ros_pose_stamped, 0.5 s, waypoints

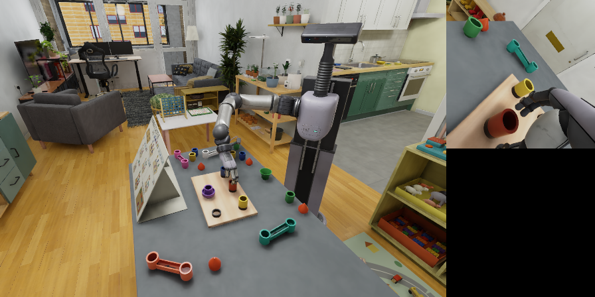R 532 -233 76, 2 2 -100, 64 76 3, 52, tips 12 7 104, 20 71 105, 6 71 105, -8 34 53. Base. Camera 1173 123 636, -74 -46 -49, -52 85 0
pose: {position: {x: 0.5316, y: -0.2328, z: 0.0759}, orientation: {x: 0.343, y: 0.939, z: 0.014, w: 0.004}}
gripper: {position: 0.0517}
thumb: {thumb_x: 0.0122, thumb_y: 0.0069, thumb_z: 0.1043}
index: {index_x: 0.0199, index_y: 0.0713, index_z: 0.1052}
middle: {middle_x: 0.0058, middle_y: 0.0711, middle_z: 0.1051}
ring: {ring_x: -0.0083, ring_y: 0.0342, ring_z: 0.0529}
base: {forward: 0.0000, left: 0.0000, turn_left: 0.000}

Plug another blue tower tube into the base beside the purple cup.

pose: {position: {x: 0.4480, y: -0.4066, z: 0.0835}, orientation: {x: 0.624, y: 0.781, z: 0.006, w: 0.005}}
gripper: {position: 0.0521}
thumb: {thumb_x: 0.0123, thumb_y: 0.0063, thumb_z: 0.1043}
index: {index_x: 0.0199, index_y: 0.0717, index_z: 0.1052}
middle: {middle_x: 0.0058, middle_y: 0.0714, middle_z: 0.1051}
ring: {ring_x: -0.0083, ring_y: 0.0336, ring_z: 0.0549}
base: {forward: -0.0001, left: 0.0000, turn_left: 0.000}
